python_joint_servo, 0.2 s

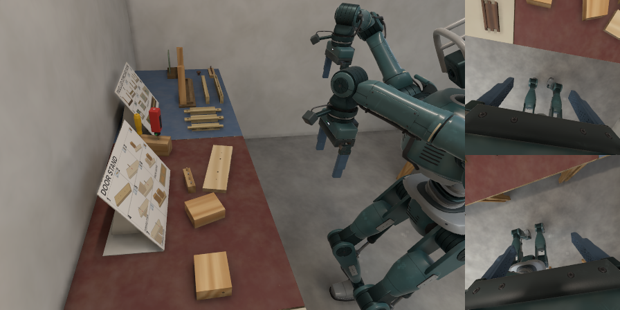R joints 157 47 -121 104 -44 102 -130, 346 -231 454, 0 0 -100, 0 -100 0, 110. L joints 123 26 -102 83 -61 97 -124, 472 111 376, 0 0 -100, 0 -100 0, 110. Torso joints 387. Base. Camera 799 705 822, -10 -81 -58, -99 10 3
right.servo_j([2.741, 0.817, -2.117, 1.817, -0.771, 1.779, -2.277])
right.gripper.move(0.110)
left.servo_j([2.154, 0.453, -1.774, 1.454, -1.061, 1.695, -2.162])
left.gripper.move(0.110)
torso.move(0.387)
base.move(0.000, 0.000, 0.000)

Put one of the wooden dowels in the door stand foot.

right.servo_j([2.742, 0.818, -2.117, 1.817, -0.771, 1.780, -2.277])
left.servo_j([2.155, 0.453, -1.774, 1.455, -1.061, 1.696, -2.161])
base.move(0.004, -0.012, 0.013)
